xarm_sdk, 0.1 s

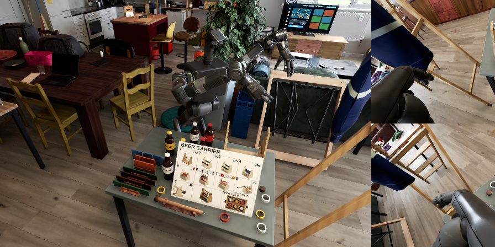R 528 19 481, -35 82 -46, 88 12 -45, 96, tips 15 -12 123, 24 105 124, 6 106 125, -10 40 66, -21 39 60. L 338 357 459, 0 0 -100, -100 0 0, 96, tips 15 12 123, 24 -105 124, 6 -106 125, -10 -40 66, -21 -39 60. Base. Camera 1252 -785 993, -73 36 -59, 44 90 1
right.set_servo_cartesian([527.9, 19.4, 480.9, -135.5, -49.6, 60.7])
right.set_gripper_position(850)
right.move_thumb(15.1, -12.3, 123.0)
right.move_index(23.9, 105.4, 124.4)
right.move_middle(6.1, 106.3, 125.3)
right.move_ring(-10.1, 40.3, 66.4)
right.move_little(-21.3, 38.6, 60.3)
left.set_servo_cartesian([338.1, 356.5, 459.3, -180.0, 0.0, -89.9])
left.set_gripper_position(850)
left.move_thumb(15.1, 12.3, 123.0)
left.move_index(23.9, -105.4, 124.4)
left.move_middle(6.1, -106.2, 125.3)
left.move_ring(-9.7, -40.4, 66.4)
left.move_little(-21.3, -38.8, 60.0)
base.move(0.0, 0.0, 0.0)

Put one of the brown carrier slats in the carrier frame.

right.set_servo_cartesian([537.4, -7.2, 507.7, -94.9, -53.0, 22.9])
right.move_thumb(14.9, -12.0, 123.1)
right.move_index(23.1, 105.6, 124.3)
right.move_ring(-10.2, 40.5, 66.4)
right.move_little(-20.7, 38.5, 60.4)
left.set_servo_cartesian([338.0, 356.5, 459.3, -180.0, 0.0, -89.9])
left.move_thumb(15.0, 12.0, 123.1)
left.move_index(23.1, -105.7, 124.2)
left.move_ring(-9.6, -40.6, 66.3)
left.move_little(-21.4, -39.5, 59.4)
base.move(-0.1, 0.0, 0.0)
